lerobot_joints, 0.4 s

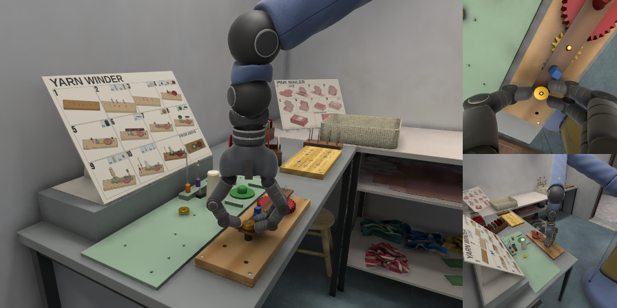R joints -18 120 0 128 -58 10 -65, 508 -535 49, 0 0 -100, -93 -36 0, 24, tips 0 -24 159, 15 23 160, -15 23 160. Torso joints 569. Base. Camera 320 -13 373, 38 -88 -29, -92 -39 0
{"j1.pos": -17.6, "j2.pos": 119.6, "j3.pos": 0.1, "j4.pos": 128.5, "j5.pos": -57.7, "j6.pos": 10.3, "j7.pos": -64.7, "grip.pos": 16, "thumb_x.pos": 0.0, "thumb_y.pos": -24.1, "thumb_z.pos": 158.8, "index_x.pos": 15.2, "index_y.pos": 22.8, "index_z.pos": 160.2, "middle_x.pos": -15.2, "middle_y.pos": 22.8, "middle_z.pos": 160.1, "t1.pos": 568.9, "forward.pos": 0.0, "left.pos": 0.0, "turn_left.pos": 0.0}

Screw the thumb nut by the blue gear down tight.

{"j1.pos": -17.6, "j2.pos": 119.6, "j3.pos": 0.1, "j4.pos": 128.5, "j5.pos": -57.7, "j6.pos": 10.3, "j7.pos": -64.7, "grip.pos": 10, "thumb_x.pos": 0.0, "thumb_y.pos": -22.9, "thumb_z.pos": 158.9, "index_x.pos": 15.2, "index_y.pos": 15.8, "index_z.pos": 160.3, "middle_x.pos": -15.2, "middle_y.pos": 14.8, "middle_z.pos": 160.1, "t1.pos": 568.9, "forward.pos": -0.1, "left.pos": 0.1, "turn_left.pos": 0.0}
